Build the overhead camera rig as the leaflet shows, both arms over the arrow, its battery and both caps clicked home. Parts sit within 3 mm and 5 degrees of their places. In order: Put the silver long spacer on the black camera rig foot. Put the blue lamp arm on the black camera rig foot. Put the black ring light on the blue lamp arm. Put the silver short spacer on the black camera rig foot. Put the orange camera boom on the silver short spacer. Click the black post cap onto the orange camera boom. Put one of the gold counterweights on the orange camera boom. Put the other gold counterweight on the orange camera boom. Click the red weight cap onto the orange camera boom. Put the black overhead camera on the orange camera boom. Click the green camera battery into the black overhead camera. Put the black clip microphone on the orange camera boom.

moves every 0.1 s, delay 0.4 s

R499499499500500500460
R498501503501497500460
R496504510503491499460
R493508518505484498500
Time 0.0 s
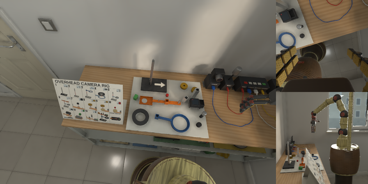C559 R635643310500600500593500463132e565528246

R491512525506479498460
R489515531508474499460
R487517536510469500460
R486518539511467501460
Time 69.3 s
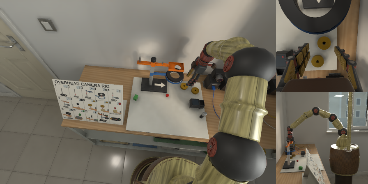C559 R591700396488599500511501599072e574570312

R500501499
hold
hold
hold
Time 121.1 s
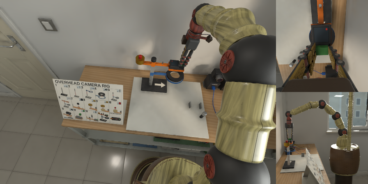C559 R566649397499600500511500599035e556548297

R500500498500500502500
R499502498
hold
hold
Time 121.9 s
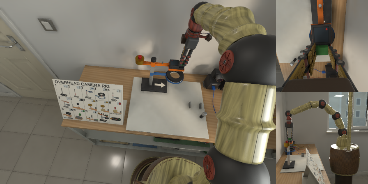C559 R566648397500600500511500599035e555548296

hold
hold
hold
hold
hold
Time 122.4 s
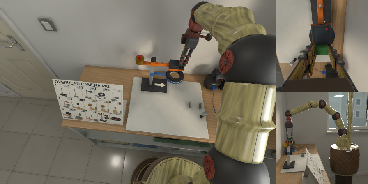C559 R566648397500600500511500599036e555548296

hold
hold
hold
R500488498500500500492
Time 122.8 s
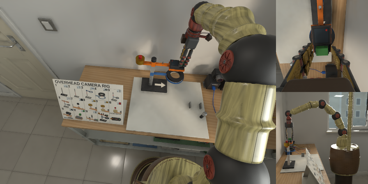C559 R566648397499600500511500599052e556548296

R502478496
R510473485
R519477471
R527489458
R532503452500500500500
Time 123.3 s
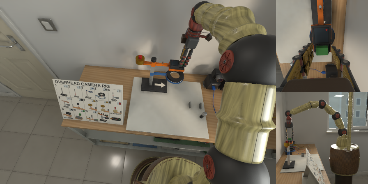C559 R566645397499600500511501599052e556547295

R532518453
R530527456
R527535459
R526538461
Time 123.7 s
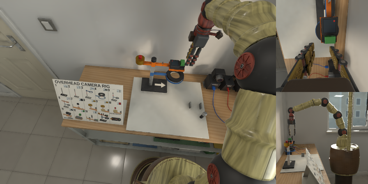C559 R575639384499600500511500599044e558539282

R525540462
R525539462500500499500
R525539461
R525539461
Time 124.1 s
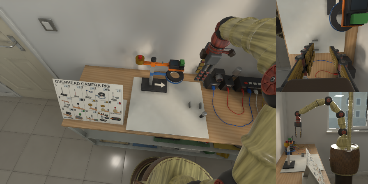C559 R587652367499600500511500599044e562537274

R524538463
R522536467e515506506
R518533473
R514530480
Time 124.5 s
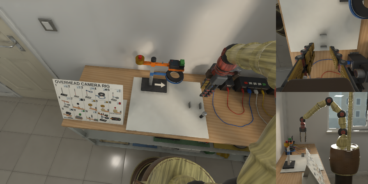C559 R597670351499600500511500599044e566539271

R508527486
R504521493
R501513497
R500506499
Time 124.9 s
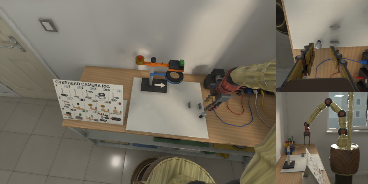C559 R606687338499600500511500599044e572543273

hold
hold
hold
hold
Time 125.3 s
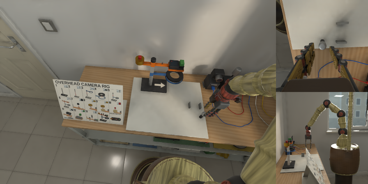C559 R607695336499600500511500599044e574545276

R500510499
R500521500
R500526500
R501523500
R500514498
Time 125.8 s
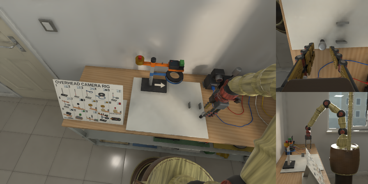C559 R607695336500600500511500599044e575546277

R500505498
hold
R500499499
hold
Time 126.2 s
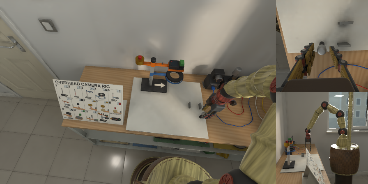C559 R607706336499600500511500599044e578551282

hold
hold
R500498499500500500471
hold
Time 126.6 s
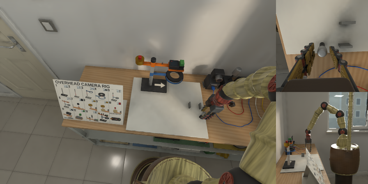C559 R607707336500600500511500599044e578552283

hold
R500499499
hold
hold
hold
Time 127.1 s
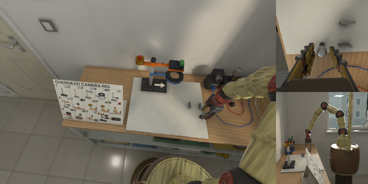C559 R607707336500600500511500599042e578552283

hold
R500497499
R500488499
R499477499
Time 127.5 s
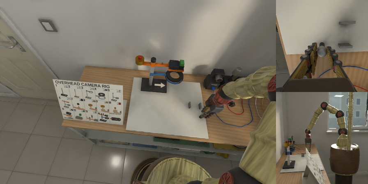C559 R607707336500600500511500599027e578552283

R496466502
R491460505
R483456515
R474455523
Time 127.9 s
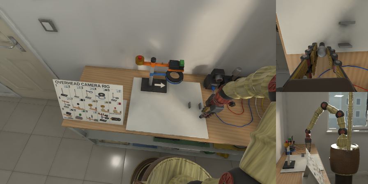C559 R607704336500600500511500599026e576549280

R469455528
R467456530
R466456530
R466456530
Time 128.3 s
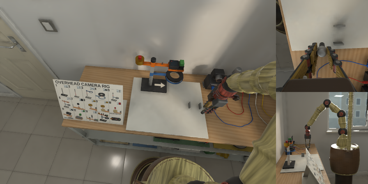C559 R602687341500600501511499599026e568542274

R467456530
R467456530
R467456530
R467456530
